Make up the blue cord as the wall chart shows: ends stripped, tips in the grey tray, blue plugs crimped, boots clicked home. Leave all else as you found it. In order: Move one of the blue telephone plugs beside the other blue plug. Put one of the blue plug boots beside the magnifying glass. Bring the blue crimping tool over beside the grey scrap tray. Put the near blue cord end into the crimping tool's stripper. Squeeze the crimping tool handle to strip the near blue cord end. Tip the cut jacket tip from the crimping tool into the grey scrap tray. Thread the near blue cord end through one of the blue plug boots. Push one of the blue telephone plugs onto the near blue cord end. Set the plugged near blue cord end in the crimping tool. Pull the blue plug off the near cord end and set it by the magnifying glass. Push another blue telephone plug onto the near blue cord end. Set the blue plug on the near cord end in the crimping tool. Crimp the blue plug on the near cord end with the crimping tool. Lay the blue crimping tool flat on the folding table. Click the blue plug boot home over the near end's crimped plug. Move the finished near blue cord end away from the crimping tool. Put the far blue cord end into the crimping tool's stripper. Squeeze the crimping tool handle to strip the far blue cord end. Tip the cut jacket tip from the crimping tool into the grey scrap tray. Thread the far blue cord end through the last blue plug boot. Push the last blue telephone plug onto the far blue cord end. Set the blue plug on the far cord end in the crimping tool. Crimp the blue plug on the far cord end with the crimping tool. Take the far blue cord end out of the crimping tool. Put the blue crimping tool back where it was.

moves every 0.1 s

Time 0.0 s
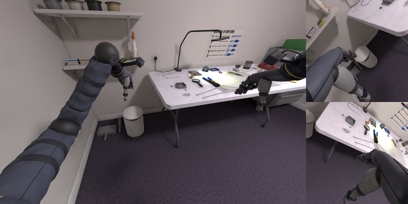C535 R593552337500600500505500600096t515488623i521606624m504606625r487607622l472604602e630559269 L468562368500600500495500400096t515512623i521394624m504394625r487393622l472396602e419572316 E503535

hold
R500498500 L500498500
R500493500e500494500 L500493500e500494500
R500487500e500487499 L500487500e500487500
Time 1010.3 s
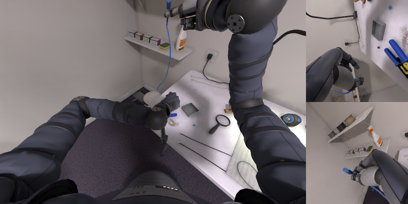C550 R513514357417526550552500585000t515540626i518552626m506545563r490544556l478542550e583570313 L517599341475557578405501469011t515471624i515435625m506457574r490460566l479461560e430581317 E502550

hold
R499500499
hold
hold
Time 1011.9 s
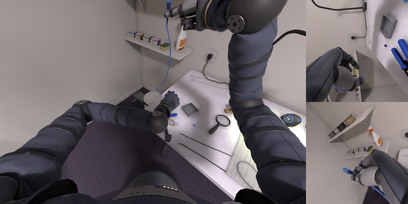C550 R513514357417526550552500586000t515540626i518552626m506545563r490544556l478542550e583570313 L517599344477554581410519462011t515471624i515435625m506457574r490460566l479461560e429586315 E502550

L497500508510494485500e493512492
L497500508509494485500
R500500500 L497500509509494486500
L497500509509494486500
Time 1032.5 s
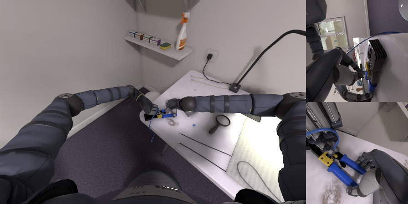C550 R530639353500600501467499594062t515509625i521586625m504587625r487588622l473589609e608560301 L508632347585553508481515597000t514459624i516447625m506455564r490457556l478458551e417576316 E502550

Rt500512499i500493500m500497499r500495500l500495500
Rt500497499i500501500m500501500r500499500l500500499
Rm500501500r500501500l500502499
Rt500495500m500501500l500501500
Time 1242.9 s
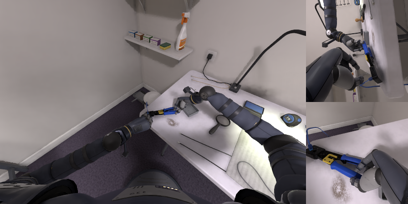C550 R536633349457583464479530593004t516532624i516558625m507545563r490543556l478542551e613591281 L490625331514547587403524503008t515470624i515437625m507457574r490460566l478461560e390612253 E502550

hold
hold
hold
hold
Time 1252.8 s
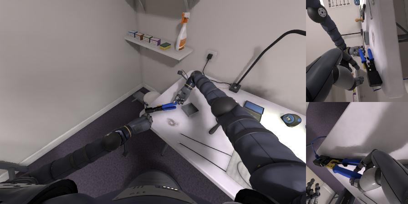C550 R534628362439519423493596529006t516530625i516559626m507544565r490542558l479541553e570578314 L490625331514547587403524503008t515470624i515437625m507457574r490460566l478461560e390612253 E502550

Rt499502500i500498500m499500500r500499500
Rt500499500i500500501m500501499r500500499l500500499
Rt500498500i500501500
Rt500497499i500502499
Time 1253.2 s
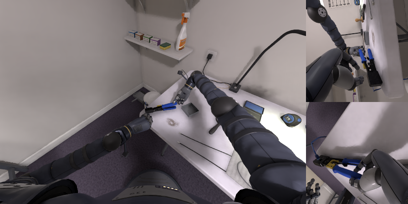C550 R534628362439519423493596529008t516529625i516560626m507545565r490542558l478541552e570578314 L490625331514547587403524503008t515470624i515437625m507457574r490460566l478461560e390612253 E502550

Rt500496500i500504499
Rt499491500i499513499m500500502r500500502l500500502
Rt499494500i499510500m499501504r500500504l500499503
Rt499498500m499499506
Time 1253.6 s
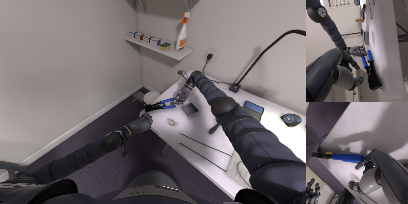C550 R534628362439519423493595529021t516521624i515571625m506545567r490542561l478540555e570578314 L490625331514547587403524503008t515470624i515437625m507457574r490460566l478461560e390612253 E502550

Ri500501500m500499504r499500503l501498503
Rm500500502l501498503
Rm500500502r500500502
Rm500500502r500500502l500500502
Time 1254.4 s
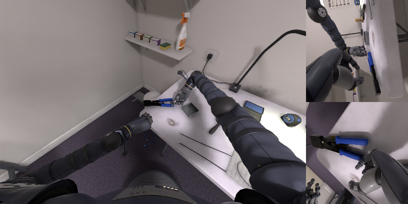C550 R534628362439519423493596529020t515522624i515572625m506544573r490541565l478539559e570578314 L490625331514547587403524503008t515470624i515437625m507457574r490460566l478461560e390612253 E502550

R503499502502500500500r500499501
R507498505505500501500
R511496508508500502500
R513495509509500502500
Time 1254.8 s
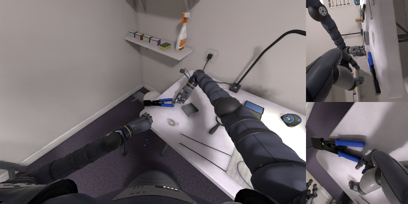C550 R537627365438524425491593537020t515522624i515572625m506544574r490540566l478539560e573578313 L490625331514547587403524503008t515470624i515437625m507457574r490460566l478461560e390612253 E502550

R515494508511498501500
R513493507512497501500e522498494
R508495504508498501500
hold
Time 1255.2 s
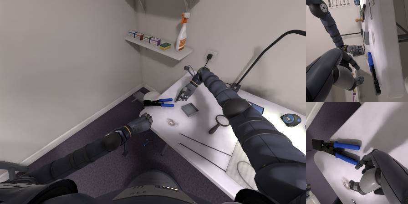C550 R542626367440533427489587549020t515522624i515572625m506544574r490540566l478539560e580578311 L490625331514547587403524503008t515470624i515437625m507457574r490460566l478461560e390612253 E502550

hold
hold
hold
hold
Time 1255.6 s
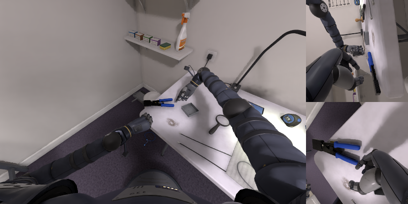C550 R542626367440533427489587549020t515522624i515572625m506544574r490540566l478539560e581578311 L490625331514547587403524503008t515470624i515437625m507457574r490460566l478461560e390612253 E502550

hold
hold
hold
hold
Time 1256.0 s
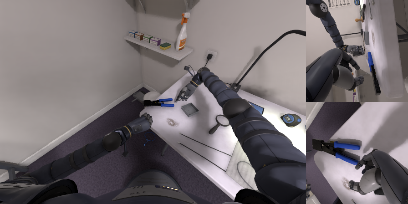C550 R542626367440533427489587549020t515522624i515572625m506544574r490540566l478539560e581578311 L490625331514547587403524503008t515470624i515437625m507457574r490460566l478461560e390612253 E502550

hold
hold
hold
hold
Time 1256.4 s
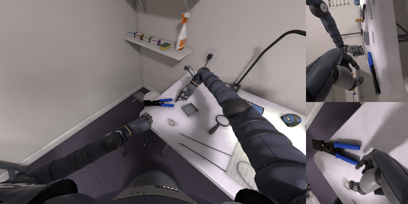C550 R542626367440533427489587549020t515522624i515572625m506544574r490540566l478539560e581578311 L490625331514547587403524503008t515470624i515437625m507457574r490460566l478461560e390612253 E502550

hold
hold
hold
hold
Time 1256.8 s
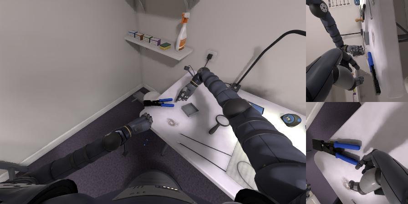C550 R542626367440533427489587549020t515522624i515572625m506544574r490540566l478539560e581578311 L490625331514547587403524503008t515470624i515437625m507457574r490460566l478461560e390612253 E502550

hold
hold
hold
hold
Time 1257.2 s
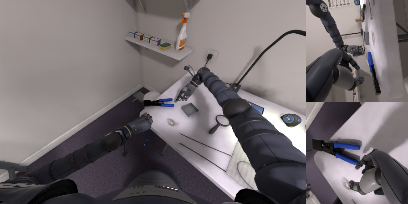C550 R542626367440533427489587549020t515522624i515572625m506544574r490540566l478539560e581578311 L490625331514547587403524503008t515470624i515437625m507457574r490460566l478461560e390612253 E502550

hold
hold
hold
hold
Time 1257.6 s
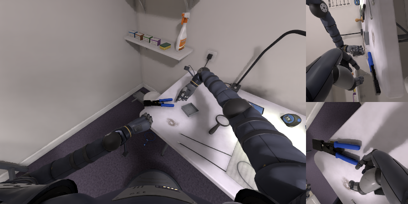C550 R542626367440533427489587549020t515522624i515572625m506544574r490540566l478539560e581578311 L490625331514547587403524503008t515470624i515437625m507457574r490460566l478461560e390612253 E502550

hold
hold
hold
hold
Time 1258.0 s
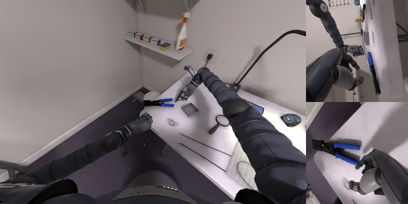C550 R542626367440533427489587549020t515522624i515572625m506544574r490540566l478539560e581578311 L490625331514547587403524503008t515470624i515437625m507457574r490460566l478461560e390612253 E502550

E503500
E520498
E548496
E581492
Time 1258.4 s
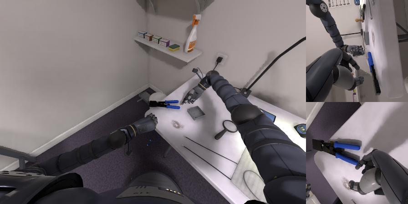C549 R557626361432533434495587550020t515522624i515572625m506544574r490540566l478539560e589578301 L502625332524547585404524514008t515470624i515437625m507457574r490460566l478461560e393612266 E509549

E610489
E633487
E645486
E646486
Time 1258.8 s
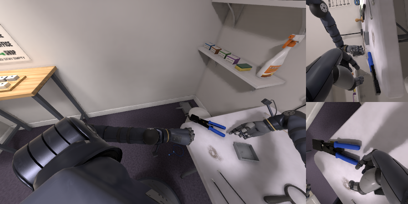C546 R616627310408533481522587545020t515522624i515572625m506544574r490540566l478539560e611579242 L554626314566547559426524563008t515470624i515437625m507457574r490460566l478461560e427613318 E542546

E635487
E614490
E583492
E548496
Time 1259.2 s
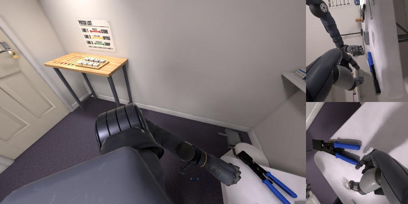C543 R638628247409533526540587530020t515522624i515572625m506544574r490540566l478539560e602580189 L585626280586547522464524590008t515470624i515437625m507457574r490460566l478461560e473614341 E569543

hold
hold
hold
hold
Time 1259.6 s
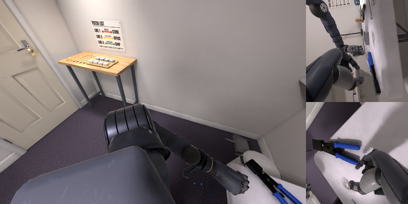C543 R639628241411533530541587528020t515522624i515572625m506544574r490540566l478539560e600580185 L587627276587547518468524592008t515470624i515437625m507457574r490460566l478461560e478614342 E572543

hold
hold
R499488503500497493500 L497498511492503500500
R497476507500494486500 L494496522485505499500
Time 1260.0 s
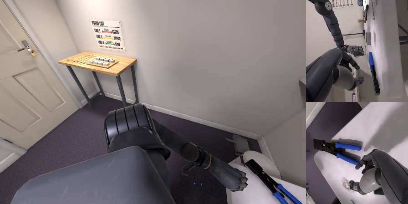C543 R638624242412540527547584529020t515522624i515572625m506544574r490540566l478539560e600580183 L586626279587548512470531590008t515470624i515437625m507457574r490460566l478461560e477612344 E572543

R493474512500493483500 L492495527483506499500
R490477516500493484500 L492496526482506499500
R489481519500493484500 L493498527482506499500
R488484521500493484500 L493500527483506499500
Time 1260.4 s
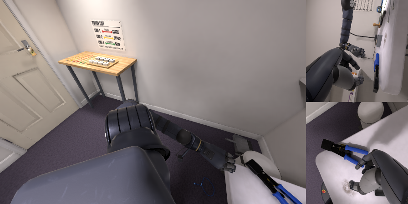C543 R635616249423561518563570535020t515522624i515572625m506544574r490540566l478539560e600579175 L583625290588547491479555581008t515470624i515437625m507457574r490460566l478461560e469601353 E572543

R486487522500492484500 L493501526483506499500
R485488523500492484500 L493502526482506498500
R485490524500493484500 L493504526482506498500
R486491524500493484500 L493505526482506499500
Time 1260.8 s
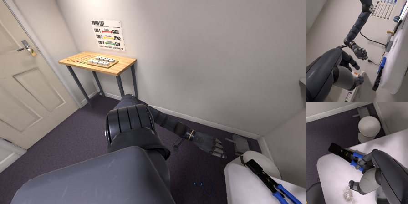C543 R629612259438578510574553542020t515522624i515572625m506544574r490540566l478539560e601578175 L579626301587540471487575565008t515470624i515437625m507457574r490460566l478461560e467594356 E572543

R485493524500493484500 L494507525483506499500
R485494524500493484500 L495509524483506499500
R485495524500492484500 L496511523482506498500
R485495524500492484500 L496513523482506499500
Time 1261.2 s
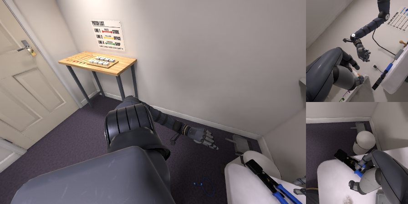C543 R623610269459591503579534551020t515522624i515572625m506544574r490540566l478539560e601577178 L577629311584528454494590544008t515470624i515437625m507457574r490460566l478461560e470597355 E572543

R484496524501493484500e502495510 L498515522483506499500
R484496524501493483500 L500517520483506499500
R484497523500493483500 L502519518482505499500
R485498523499493484500 L504521517482505499500
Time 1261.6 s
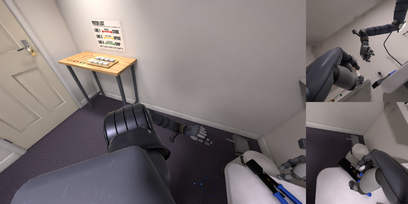C543 R618608278480598501579516559020t515522624i515572625m506544574r490540566l478539560e602575184 L577635318580515442498598522008t515470624i515437625m507457574r490460566l478461560e477606350 E572543

R484499524500493484500 L506523514483506499500
R485499522500493485500 L508522510484506499500
R491499513500495491500 L506514504490503499500
R497499504 L503505500497501500500
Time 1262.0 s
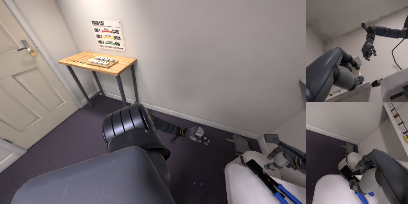C543 R613608286500600499575501566020t515522624i515572625m506544574r490540566l478539560e601574190 L579643323576499435500600500008t515470624i515437625m507457574r490460566l478461560e491615341 E572543

hold
hold
hold
L500500500 B500500504
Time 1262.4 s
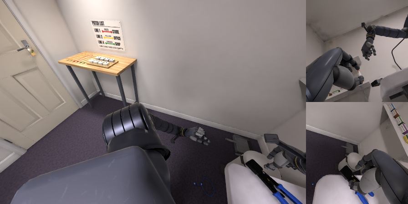C543 R613608287500600500575500566020t515522624i515572625m506544574r490540566l478539560e601574191 L579643323576500435500600500008t515470624i515437625m507457574r490460566l478461560e491615341 E572543

B500500512
R500500500 B500500521
L499500501 B500500529
R499500502 B500500537
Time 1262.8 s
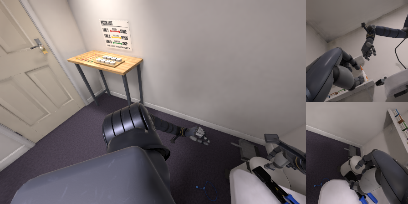C543 R613608287500600500575501566020t515522624i515572625m506544574r490540566l478539560e601574189 L579643323576500435500600500008t515470624i515437625m507457574r490460566l478461560e492615341 E572543

B500500544
B500500551
L499499500 B500500557
B500500563
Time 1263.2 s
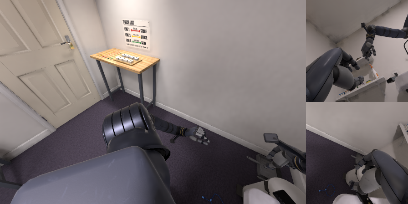C543 R613608287500600500575501566020t515522624i515572625m506544574r490540566l478539560e600574188 L578643323576500435500600500008t515470624i515437625m507457574r490460566l478461560e493615341 E572543

B500500568
B500500572
B500500576
L499500500 B500500579
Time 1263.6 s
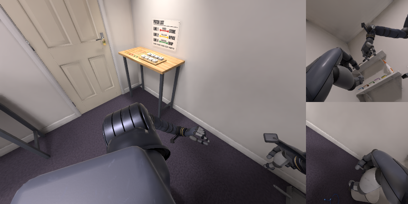C543 R613608287500600500575501566020t515522624i515572625m506544574r490540566l478539560e600574188 L578643323576500435500600500008t515470624i515437625m507457574r490460566l478461560e494615341 E572543

R499500501 B500500581
B500500582
L500500500 B500500582
B500500582
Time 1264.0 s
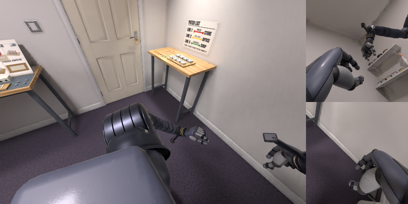C543 R613608287500600499575501566020t515522624i515572625m506544574r490540566l478539560e600574188 L578643323576500435500600500008t515470624i515437625m507457574r490460566l478461560e494615341 E572543

B500500580
B500500578
R500499499 B500500575
B500500571
